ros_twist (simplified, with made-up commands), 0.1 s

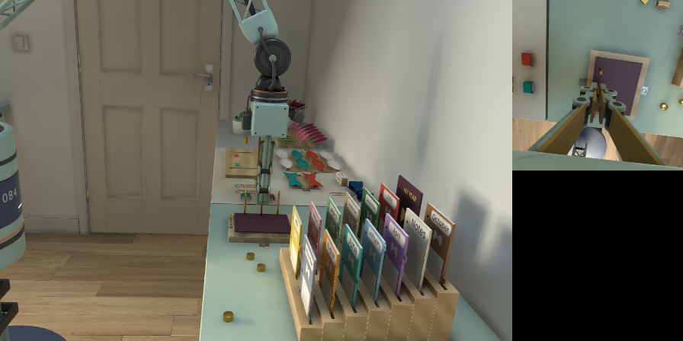R 775 -33 76, 0 0 -100, 3 -100 0, 3. Base. Camera 701 -1068 466, 5 95 -30, 100 -3 6

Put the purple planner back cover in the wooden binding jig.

twist: {linear: {x: 0.000, y: 0.001, z: -0.016}, angular: {x: 0.00, y: 0.00, z: 0.00}}
gripper: {position: 0.000}
cmd_vel: {linear: {x: 0.000, y: 0.000}, angular: {z: 0.00}}
